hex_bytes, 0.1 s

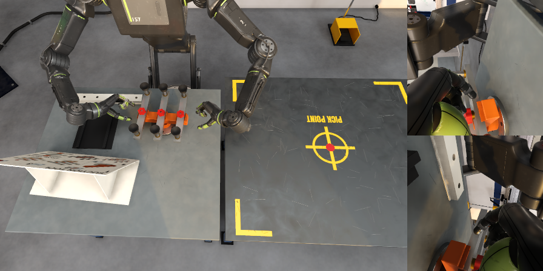R -344 874 566, 78 63 -5, 7 -1 100, 38, tips 15 10 125, 15 83 126, 6 44 75, -10 40 67, -21 39 60. L -41 866 516, -73 68 -5, 11 5 -99, 38, tips 15 -10 124, 15 -84 126, 6 -44 75, -10 -40 66, -22 -39 60. Base. Camera 965, -2 89 45, 100 3 0

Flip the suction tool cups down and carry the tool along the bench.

8008008008008008009948008008008008008008008008008008008008008008007DB7968598767A68B399E800800800800800800800800800800800800800800800800800800
